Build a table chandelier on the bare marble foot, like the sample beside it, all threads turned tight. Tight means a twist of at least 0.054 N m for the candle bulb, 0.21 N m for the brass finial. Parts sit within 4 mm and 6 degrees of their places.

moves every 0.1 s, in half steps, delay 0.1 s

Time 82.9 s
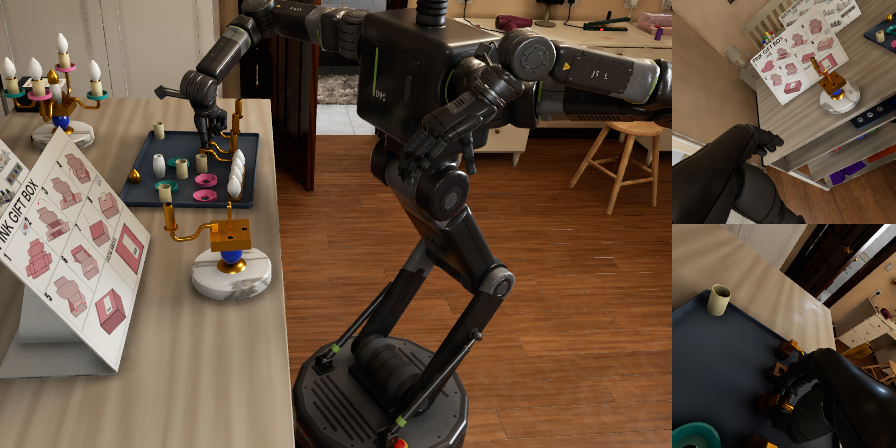C532 R424687652500600500506500600009t515533624i524558625m506556625r490541566l479539559e460608686 L550617484499600500597501522096t515512623i521394624m504394625r487393622l472396602e650585496

Rt503522492i498488496m499489494r500500497l501500497
Rt503522492r500500497l501501498
Ri498488495r500500497l500500498
R499496497501500496500i497488495r500500497l500500498
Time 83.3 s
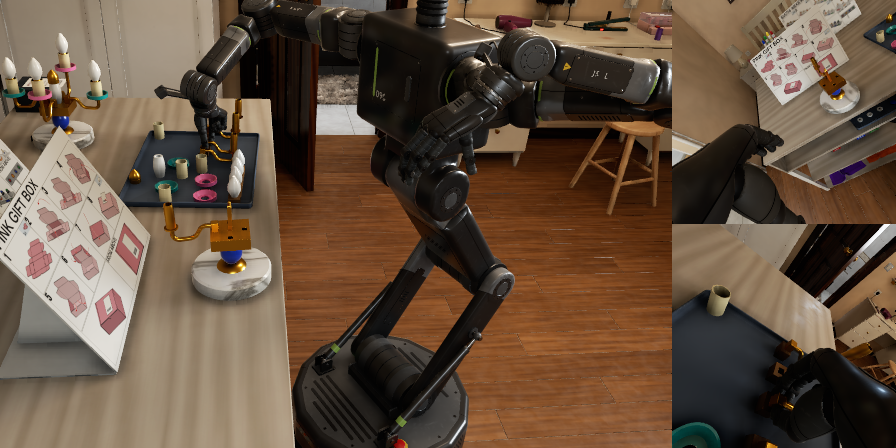C532 R424687652500600500506500600007t515535624i524557625m506555625r490541562l479540556e460608686 L550617484499600500597501522096t515512623i521394624m504394625r487393622l472396602e650585496

R496486499501500490500r500500497l500500498
R497476497499500489500
R499470497500500494500r500501497l500501498
R501470498
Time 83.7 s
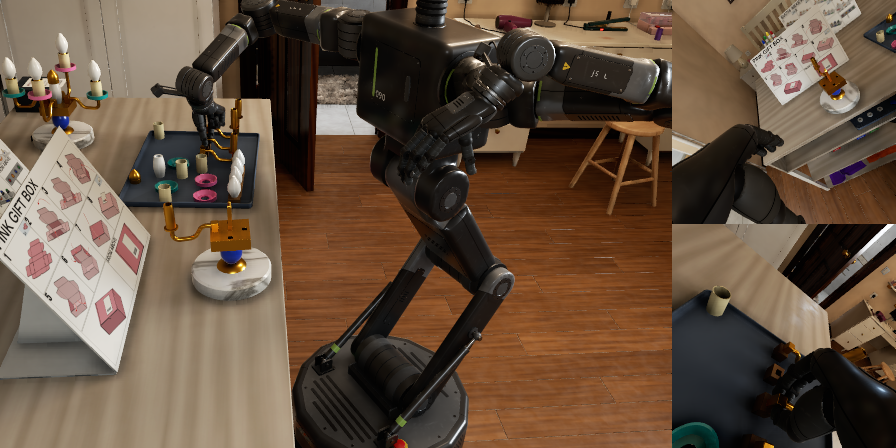C532 R424683652505600500506500600007t515535624i523557625m505555625r490541559l479540553e460607686 L550617484499600500597501522096t515512623i521394624m504394625r487393622l472396602e650585496

R500470500
R494466494501498498500r499501499l500501499
R483460482501496498500
R466454462500490500500
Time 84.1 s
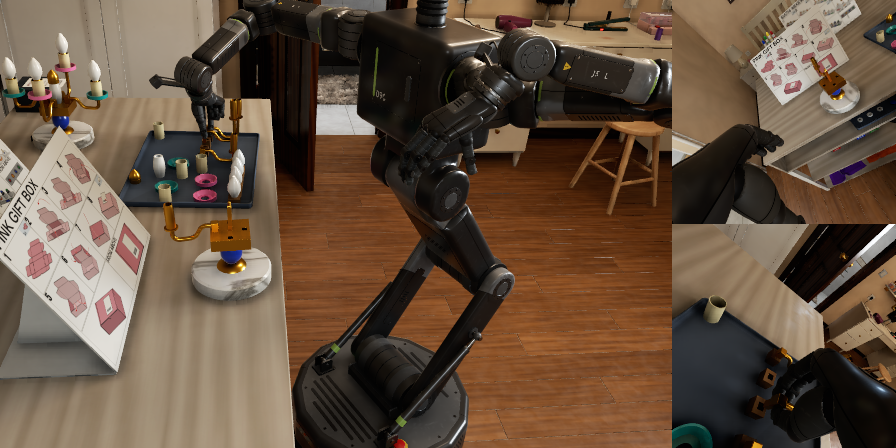C532 R423677651506600500504499600007t515535624i523557625m505555625r490542557l478541552e460606686 L551617484499600500597501522096t515512623i521394624m504394625r487393622l472396602e650585496

R449448443500486500500i498487495r500501499
R438446427500480500500
R434448419501478498500e452480429
R434450413500476500500e457474427
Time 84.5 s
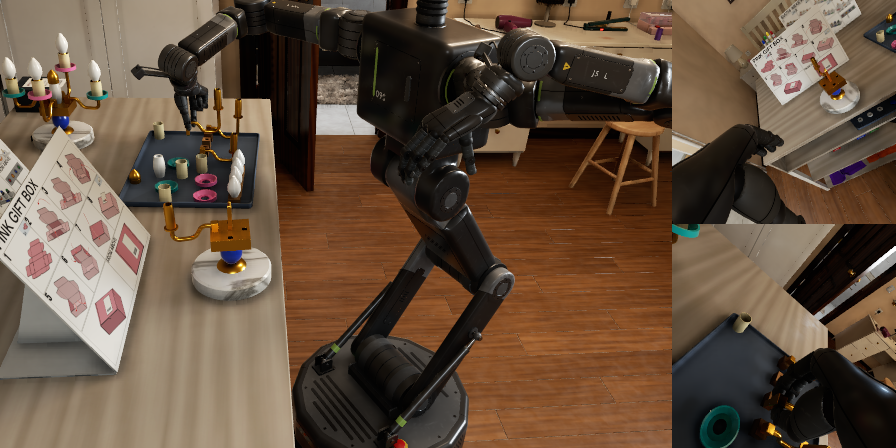C532 R412667638506600501492500600007t515534624i523557625m505555625r490543556l478542551e452604675 L550617484500600500597501522096t515512623i521394624m504394625r487393622l472396602e650585496

R436452412500476500500e459462419 Le501498503
R440454409500474500500e465450415
R442456407500472500500e469458414
R445454404500470500500t503522491m500491495l500500499e476466414
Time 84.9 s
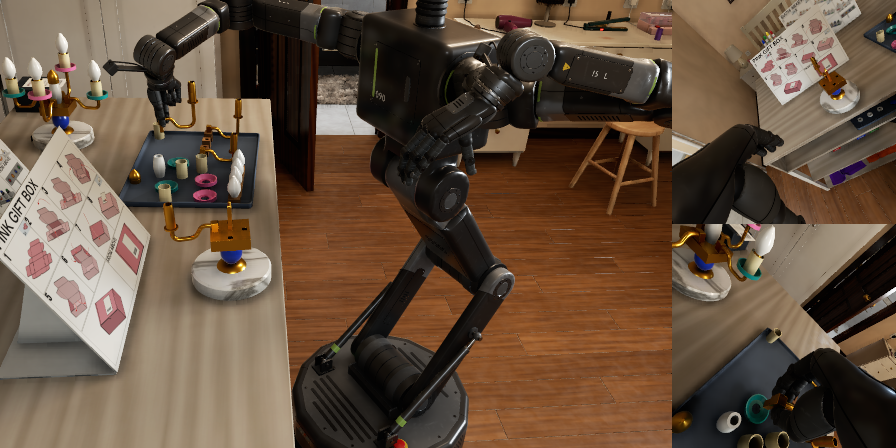C532 R400658620506600502475500597007t515534624i523557625m505555625r490543556l478542551e445596659 L550617484500600500597501522096t515512623i521394624m504394625r487393622l472396602e650585496

R450456402500470500500
R457458400499468502500
R465456396499466502500
R474456394500464500500
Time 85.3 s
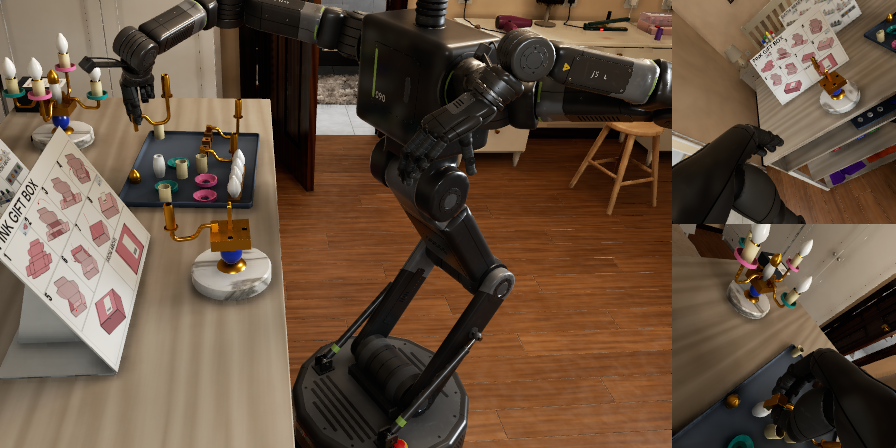C532 R391649600505600503454499589006t514535624i524557625m506555625r490543556l478542551e441591642 L550617483500600500597501522096t515512623i521394624m504394625r487393622l472396602e650585496

R483456393500464500500
R493458393500462500500e504478425
R506460392500462500500e508476431
R519462392499460502500e510476438
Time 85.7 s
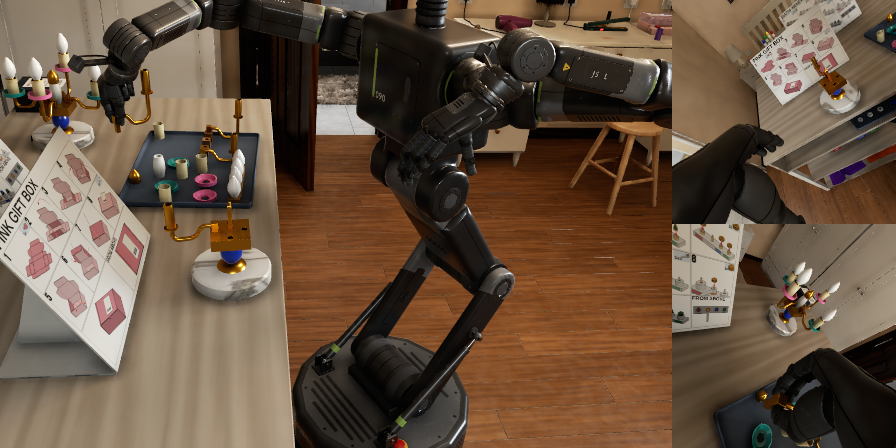C532 R389641578505600505433499574006t514535624i524557625m506555625r490543556l478541551e442587626 L550617483500600500597501522096t515512623i521394624m504394625r487393622l472396602e650585496

R532466395499460502500e512478445
R548470400500460500500
R560472406500460500500
R571476412498460499500
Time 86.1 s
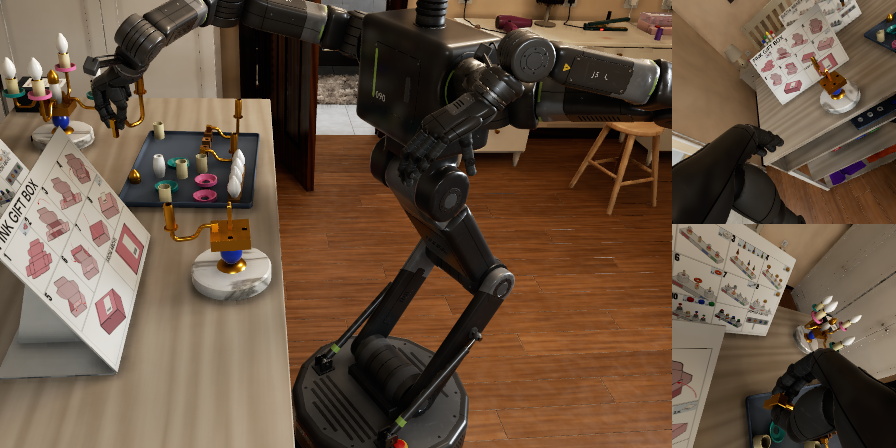C532 R398635557503600506415499553006t514535624i524557625m506555625r490543556l478541551e444584616 L550617483500600500597500522096t515512623i521394624m504394625r487393622l472396602e650585496

R577480418498462499500
R584486424501464498500e514480469
R590492431501466498500t503521492i497486494m499491496
R596496439500470500500
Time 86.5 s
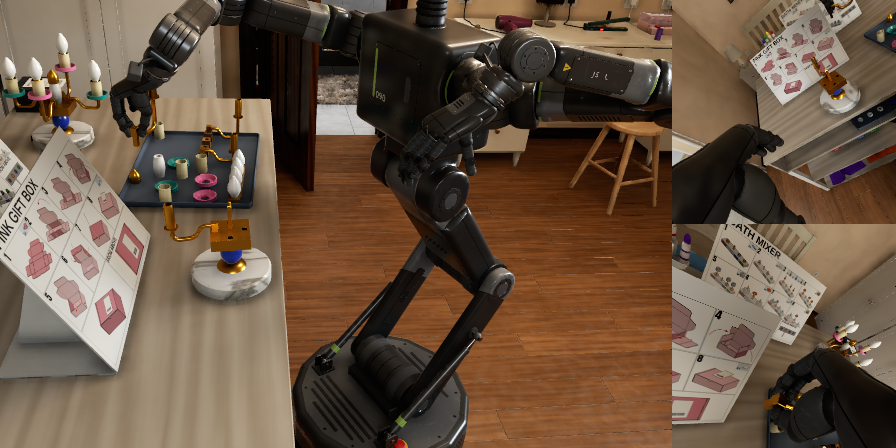C532 R414632542501600507405499530006t514535624i523557625m506555625r490543556l478541551e447580610 L550617483499600500597501522096t515512623i521394624m504394625r487393622l472396602e650585496

R601502443500470500500
R602508447500470500500
R602514452501472498500e516494463
R603524456501474498500
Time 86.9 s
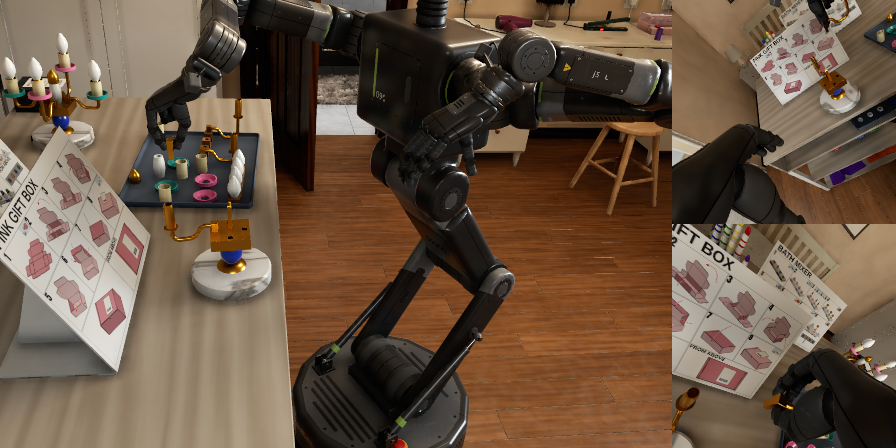C532 R435634530500600507400499510007t514535624i523557625m505555625r490543556l478541551e449580603 L550617483499600500597501522096t515512623i521394624m504394625r487393622l472396602e650585496

R602534460501476498500
R593550465501478498500
R576562473500482500500
R554566482498488499500
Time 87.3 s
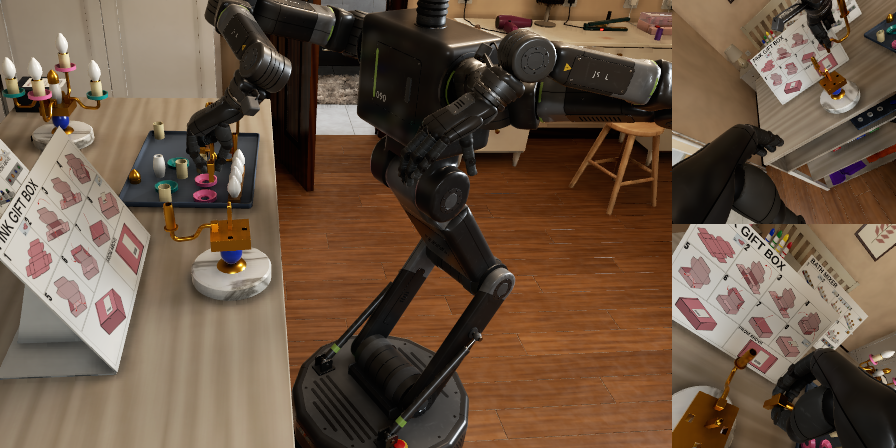C532 R454643523499600507400499494007t514535624i523557625m505555625r490543556l478541551e452583595 L551617483499600500597501522096t515512623i521394624m504394625r487393622l472396602e650585496

R528558492
R509538499e504514487
R501518503e502506494
Re504496495
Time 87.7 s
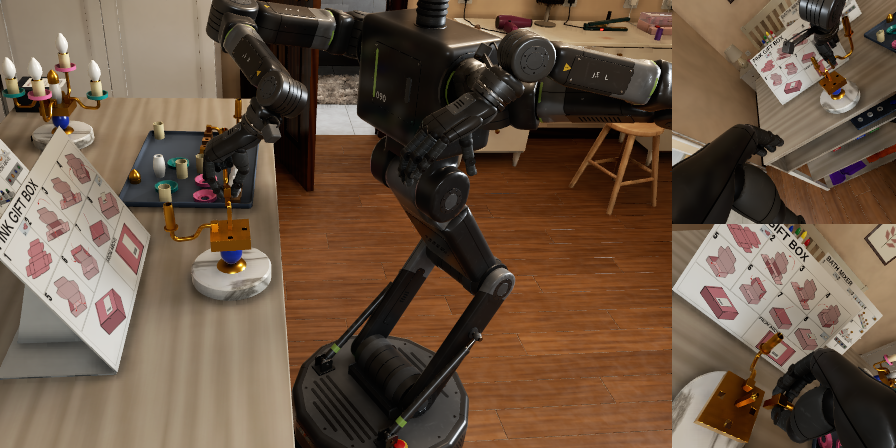C532 R457652522499600507400499492007t514535624i523557625m505555625r490543556l478541551e452587592 L550617483500600500597500522096t515512623i521394624m504394625r487393622l472396602e650585496

R499498502
hold
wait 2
R499498504
hold
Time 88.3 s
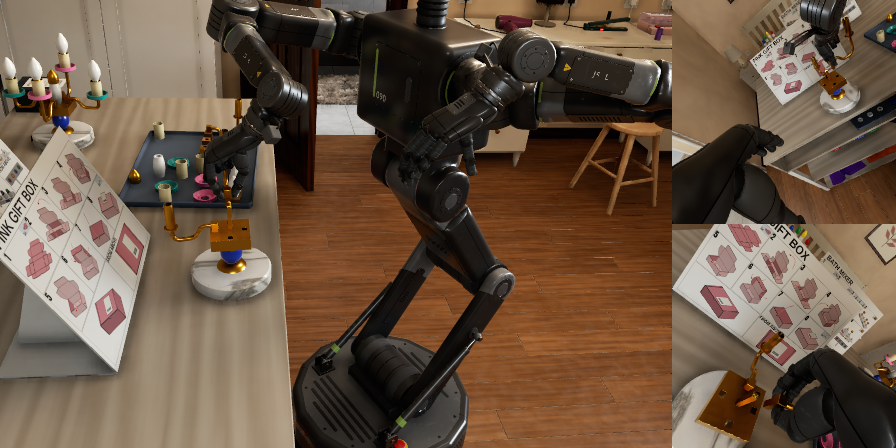C532 R458652522499600507400499492007t514535624i523557625m505555625r490543556l478541551e453587592 L550617483499600500597501522096t515512623i521394624m504394625r487393622l472396602e650585496

hold
R497498503
hold
hold
R499510502501502498500
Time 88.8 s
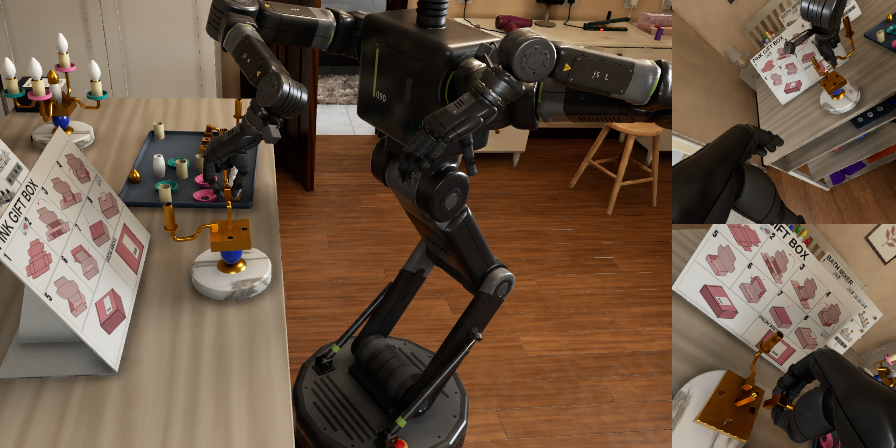C532 R457652522499600507400499492007t514535624i523557625m505555625r490543556l478541551e452587592 L550617483499600500597501522096t515512623i521394624m504394625r487393622l472396602e650585496

R499522502501504496500
R500530500500506494500
R498530499498506493500
R499524502
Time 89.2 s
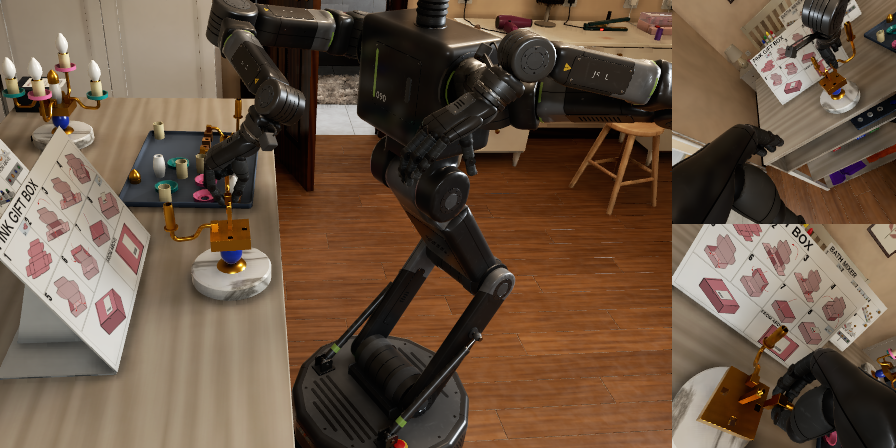C532 R458657522503600506400503496007t514535624i523557625m505555625r490543556l478541551e452591592 L550617483499600500597501522096t515512623i521394624m504394625r487393622l472396602e650585496

R499518502
R499508502
hold
hold
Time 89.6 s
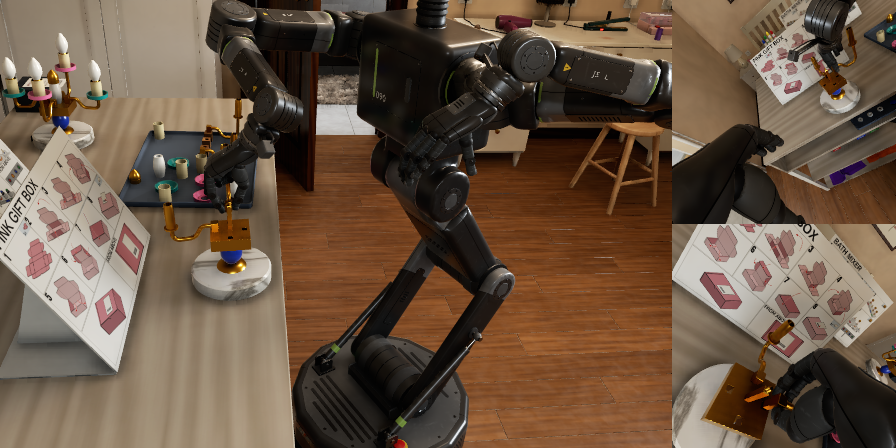C532 R458660522503600506400504496007t514535624i523557625m505555625r490543556l478541551e452592591 L550617483499600500597501522096t515512623i521394624m504394625r487393622l472396602e650585496

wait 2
R499502502500502500500
R499506502
R499510502
R497510501
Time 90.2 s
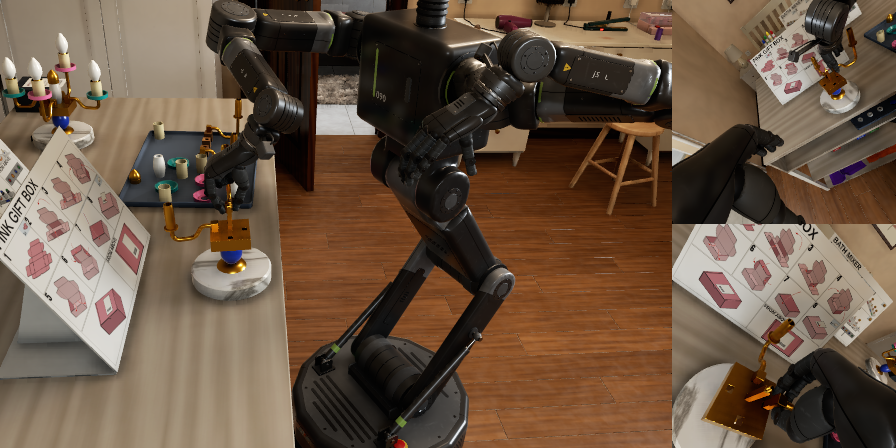C532 R458661522503600506400504497007t514535624i523557625m505555625r490543556l478541551e452593591 L550617483499600500597501522096t515512623i521394624m504394625r487393622l472396602e650585496

R499510502
R499510502500498500500t502521492i498485494m500492496
R500510500500496500500
R498510499500496500500
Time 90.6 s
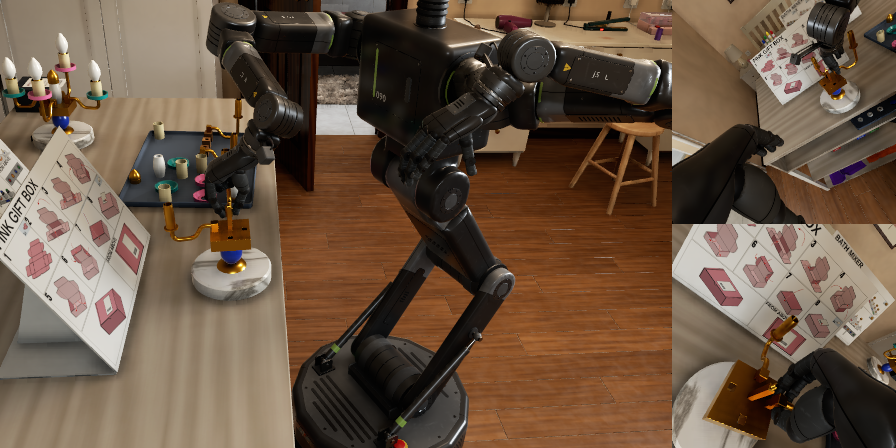C532 R458663522503600506400504496006t514535624i523557625m505555626r490543556l478541551e452594591 L550617483499600500597501522096t515512623i521394624m504394625r487393622l472396602e650585496

R497510501500494500500
R497512501
R497512501500496500500
hold
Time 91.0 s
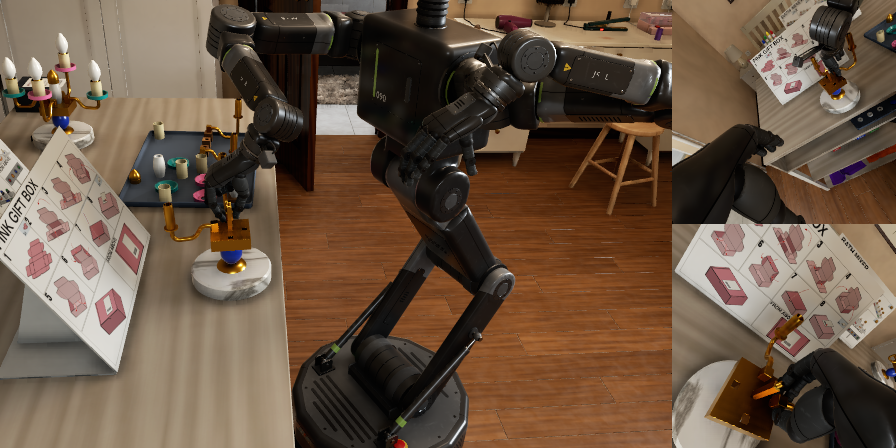C532 R458665522503600506400503493006t513535624i523557625m506555626r490543556l478541551e451596591 L550617483499600500597501522096t515512623i521394624m504394625r487393622l472396602e650585496

R499498502500500500500
Rt505521492
hold
hold
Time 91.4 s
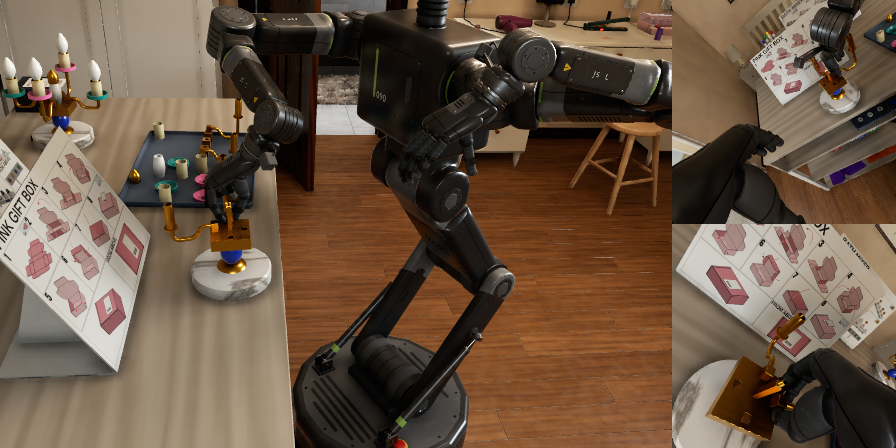C532 R458665522503600506400503493006t513535624i523556625m506555626r490543556l478541551e451596591 L550617483499600500597501522096t515512623i521394624m504394625r487393622l472396602e650585496

hold
hold
R497500501t504519493i497486494
Rt502509498i499494498m500497499
Rt500499500i501500500m500501500
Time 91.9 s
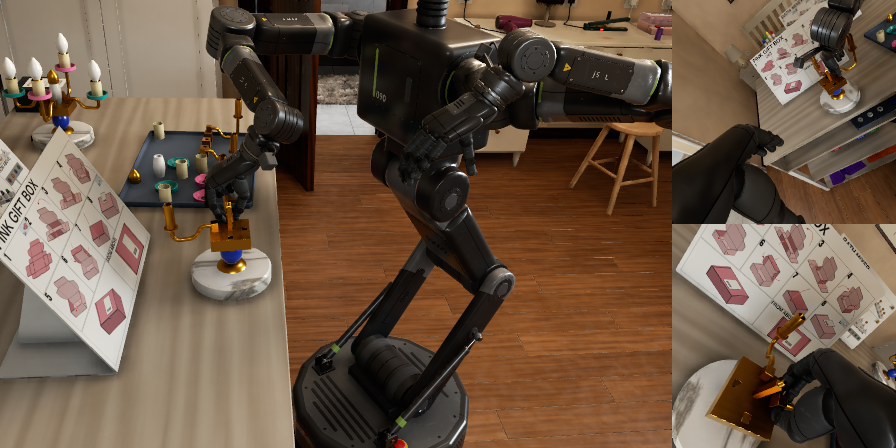C532 R458665522503600506400503493007t513534624i523557625m506555626r490543556l478541551e451596591 L550617483499600500597501522096t515512623i521394624m504394625r487393622l472396602e650585496

Ri501501500
Rt500499500i500502500m500502500
Rt500499500i500503500m500502500
Rt500497500i500504500m500504500
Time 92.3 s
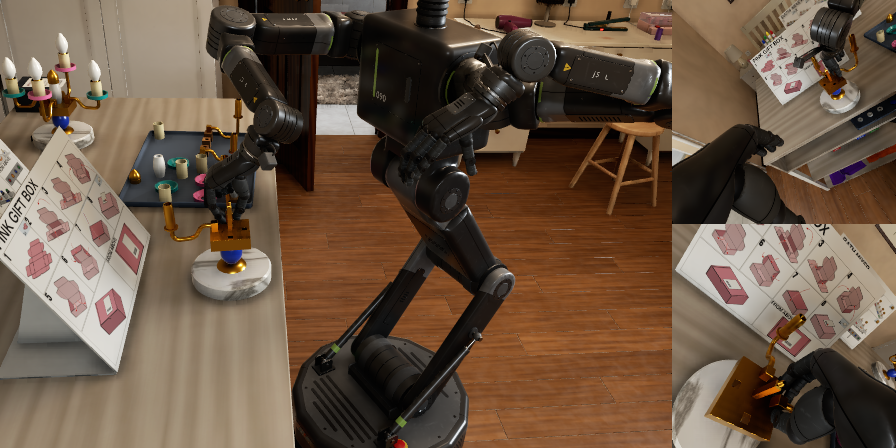C532 R458665522503600506400503493011t513532624i523558625m506557626r490543556l478541551e451596591 L550617483499600500597501522096t515512623i521394624m504394625r487393622l472396602e650585496

Rt501494500i500508500m500508500r500500503l501499503
Rt502496500i500508500r500499504l500499503
Rt502499500i500507500r500498507l501498506
Rt501501500r500499504l500499503
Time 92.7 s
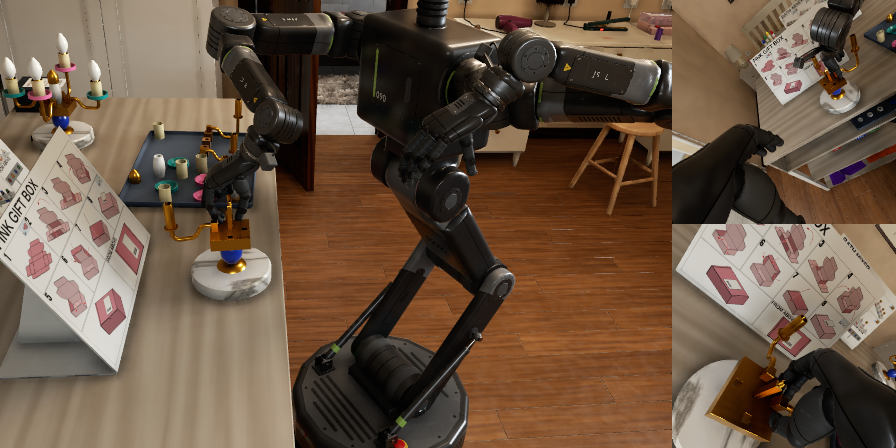C532 R458666522503600506400503493024t514527624i523566625m506565626r490542559l478540553e451596591 L550617483499600500597501522096t515512623i521394624m504394625r487393622l472396602e650585496

Rr500501503
Rm501500499r500500502l500500502
Rr500500502
Ri500499501
R499490502r500499501l501500502
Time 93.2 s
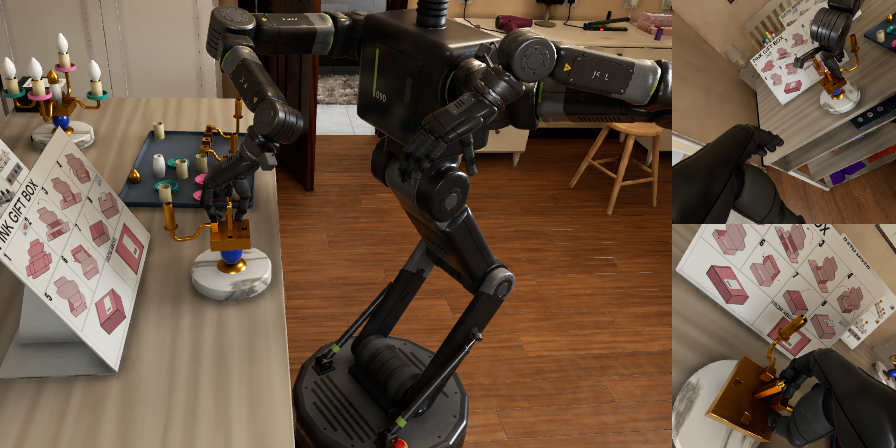C532 R458666522503600506400503493024t515528624i523568625m507565625r490541564l478539558e451596591 L550617483499600500597501522096t515512623i521394624m504394625r487393622l472396602e650585496

R499478502i500498500r500499501
R497460501i500498500r500499501
R497442501
R495422509500498500500
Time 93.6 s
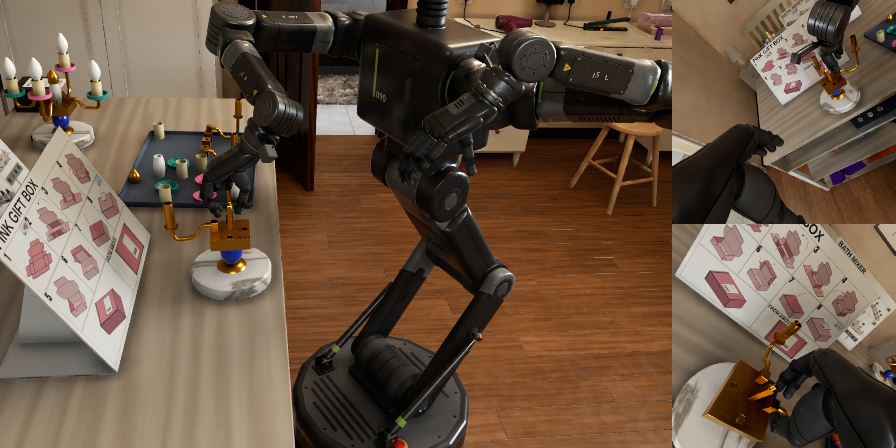C532 R458659522503600506400503493023t515528624i523566626m507565625r490540566l479539559e451592592 L550617483499600500597501522096t515512623i521394624m504394625r487393622l472396602e650585496

R490404518502494501500e498444527
R475402538502488501500e486442554
R461414561504480501500e478450581
R449438584504472499500e469468606
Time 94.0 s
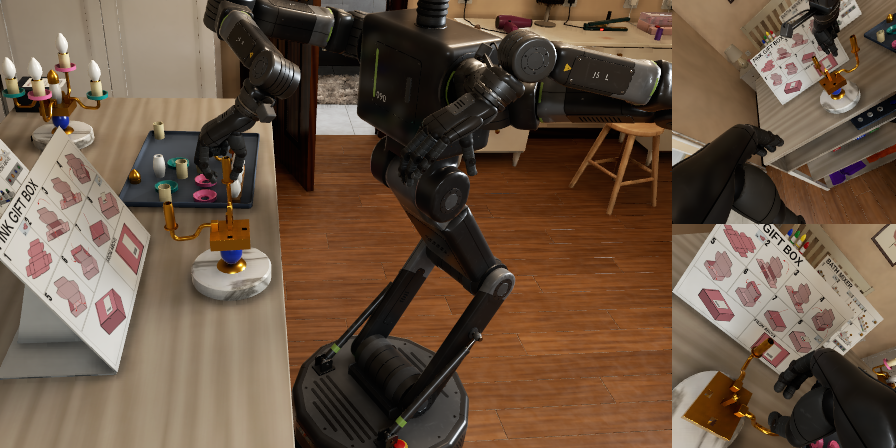C532 R453641528501600507401503485023t515528624i523566626m507565625r490540566l479539559e449582602 L551617483499600500597501522096t515512623i521394624m504394625r487393622l472396602e650585496

R443458597506468500500e471478621
R443476601506466502500e476488629
R445488604506466502500
R449496605506466502500
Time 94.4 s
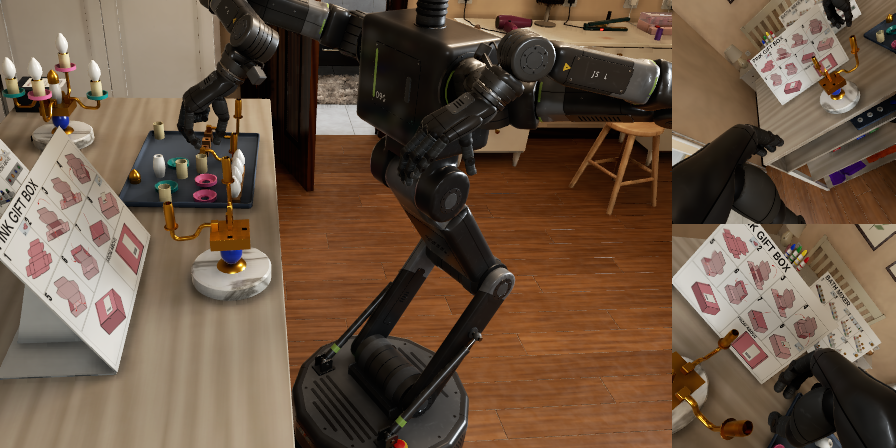C532 R443635548498599511407503463023t515528624i523566626m507565625r490540566l479539559e444579628 L550617483499600500597501522096t515512623i521394624m504394625r487393622l472396602e650585496

R450502608505466504500
R454508609505464504500
R457512612505464504500e526532643
R461516613505464504500e540534642
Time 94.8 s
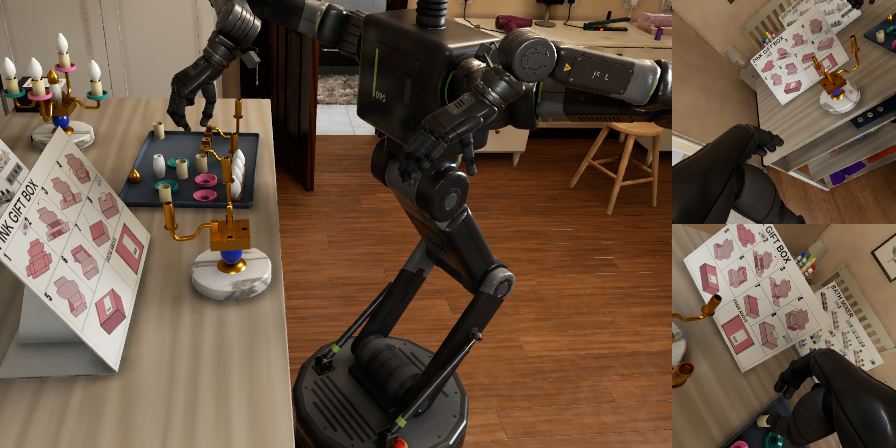C532 R433636570493599514418502442023t515528624i523566626m507565625r490540566l479539559e446585656 L550617483499600500597501522096t515512623i521394624m504394625r487393622l472396602e650585496

R463520612505464504500
R465524613505464504500
R469526612504466506500
R471528613504466506500
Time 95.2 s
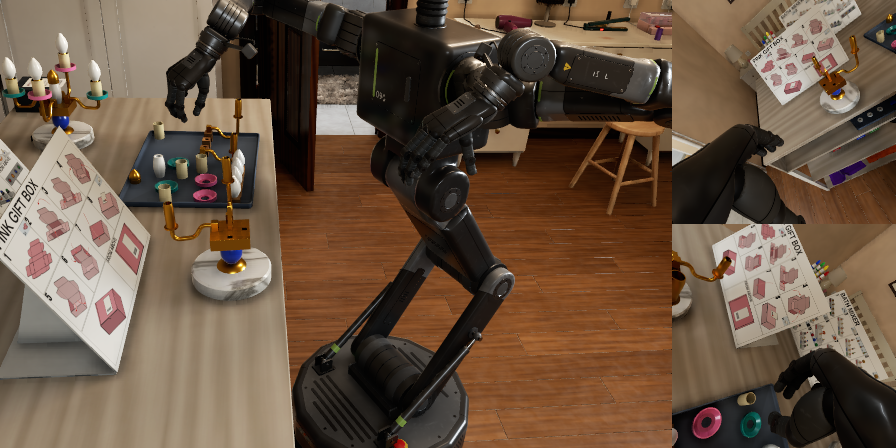C532 R426640592486598514435502424023t515528624i523566626m507565625r490540566l479539559e458595682 L550617484499600500597501522096t515512623i521394624m504394625r487393622l472396602e650585496

R476530612504464506500
R478532613503464505500
R481532614503464505500
R484534613503466505500
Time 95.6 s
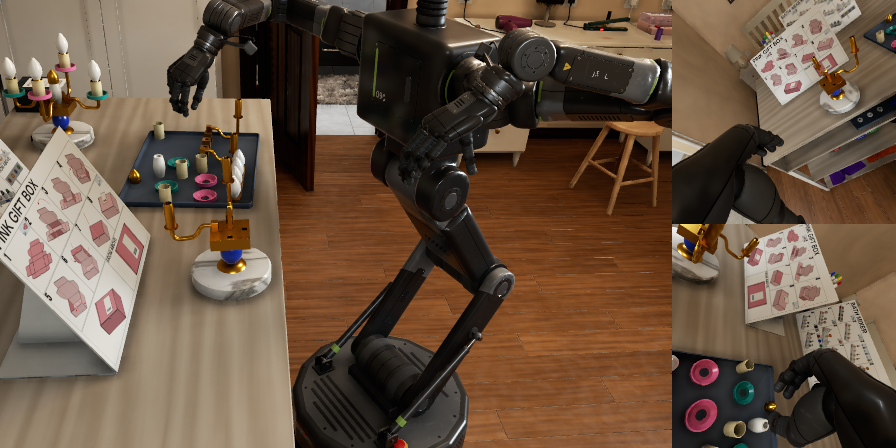C532 R422647615480597511455501411023t515528624i523566626m507565625r490540566l479539559e476604700 L551617484499600500597501522096t515512623i521394624m504394625r487393622l472396602e650585496

R487536611503466505500e589538548
R490538613502466507500e584538538
R493538611502466507500e577536529
R497540613502466507500
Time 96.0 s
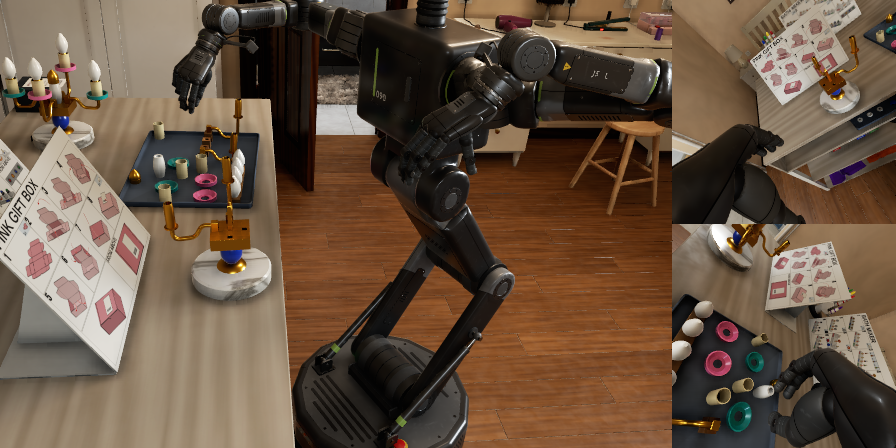C532 R420654637473596507476500403023t515528624i523566626m507565625r490540566l479539559e493611709 L550617484499600500597501522096t515512623i521394624m504394625r487393622l472396602e650585496

R499542611502466507500
R502544608502466507500
R504546609503466505500e538526506
R506548603501468504500
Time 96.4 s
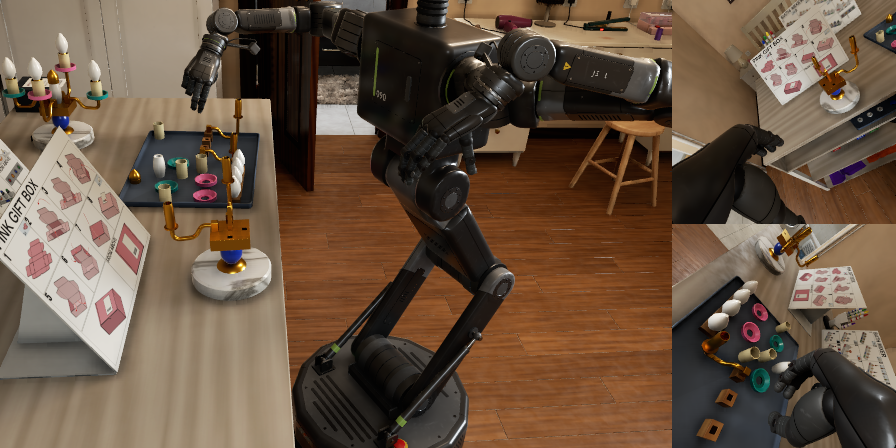C532 R421663659469595500499500400023t515528624i523566626m507565625r490540566l479539559e503616711 L550617484499600500597501522096t515512623i521394624m504394625r487393622l472396602e650585496

R506548597501470504500
R507544576501478504500
R506538552501484503500
R504526527
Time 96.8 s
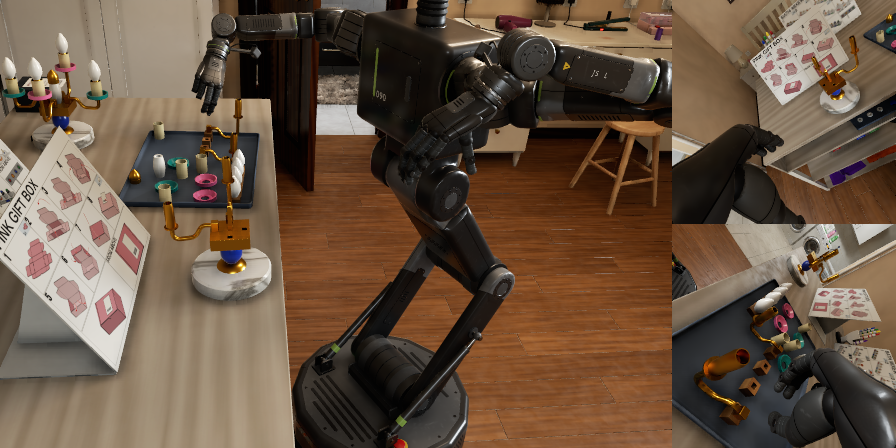C532 R422672675466594494515499401023t515528624i523566626m507565625r490540566l479539559e506619711 L550617484499600500597501522096t515512623i521394624m504394625r487393622l472396602e650585496

R499510508502496501500
R498500499
hold
hold
hold
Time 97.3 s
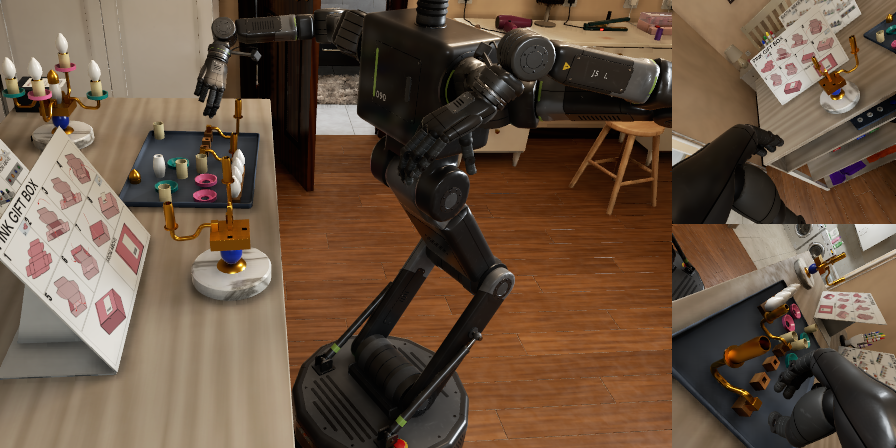C532 R422673677466594494516500401023t515528624i523566626m507565625r490540566l479539559e506619711 L550617484499600500597501522096t515512623i521394624m504394625r487393622l472396602e650585496

hold
R499498496
R498498493
hold
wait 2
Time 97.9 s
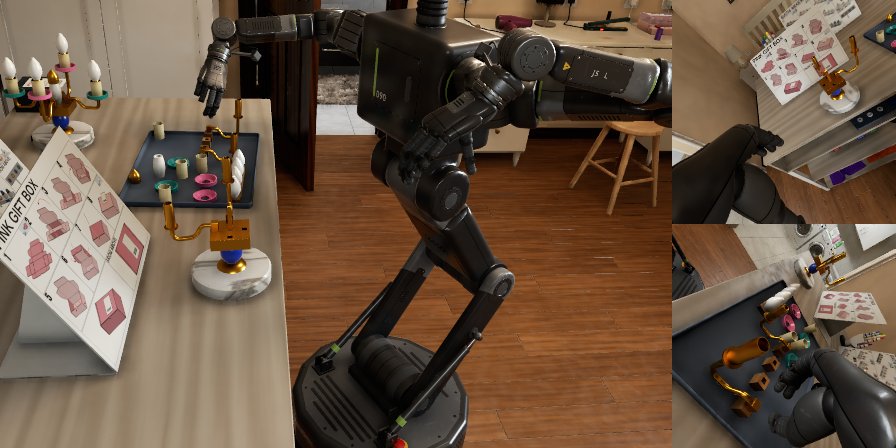C532 R422673676466594495516500401023t515528624i523566626m507565625r490540566l479539559e505619711 L550617484499600500597501522096t515512623i521394624m504394625r487393622l472396602e650585496

R504516501
R506534502
R506548502
R503550499
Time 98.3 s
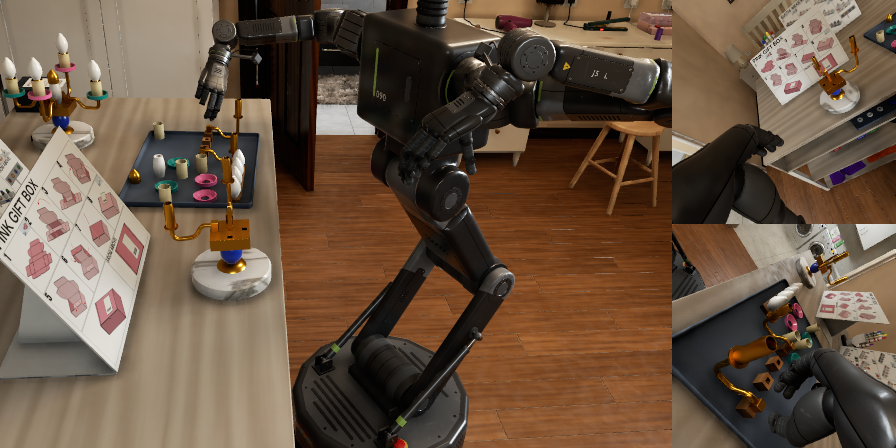C532 R423678677466594494516500401023t515528624i523566626m507565625r490540566l479539559e506620711 L550617484499600500597501522096t515512623i521394624m504394625r487393622l472396602e650585496

R501544498
R498532499
R499516497
hold
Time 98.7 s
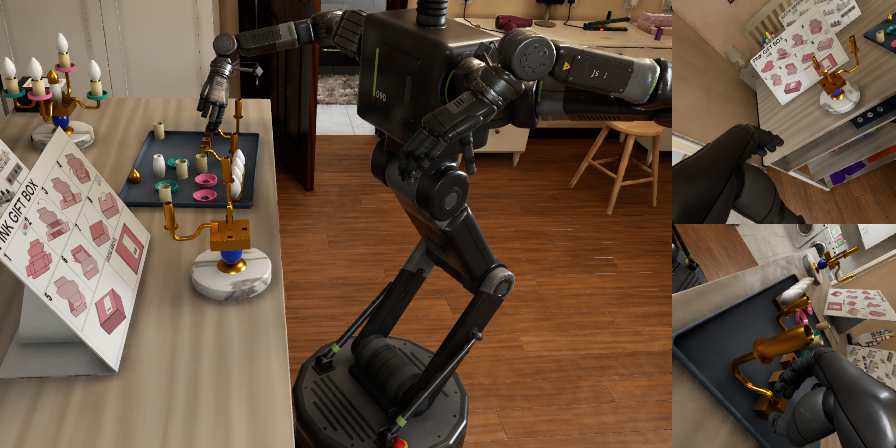C532 R423686677466594494516500401023t515528624i523566626m507565625r490540566l479539559e505621711 L550617484499600500597501522096t515512623i521394624m504394625r487393622l472396602e650585496

hold
hold
Rt500502500i500496499m500498500
Rt500504500i500494499m500496500
Rt500504500i500494500m500496500
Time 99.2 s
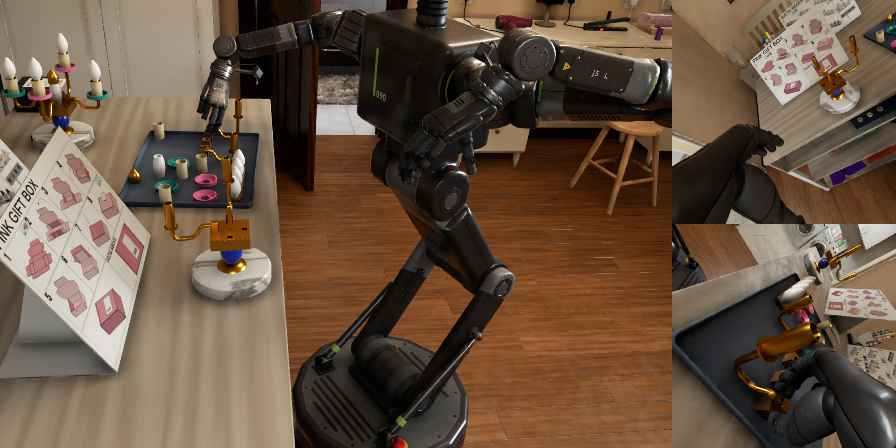C532 R423686677466594494516500401020t515529624i524564625m507564625r490540566l479539559e505621711 L550617484499600500597501522096t515512623i521394624m504394625r487393622l472396602e650585496

Rt500504500m500496500
Rt500504500i500496500m500496500
Rt500504500i500495500m500496500
Rt500499500i500495500m500498500
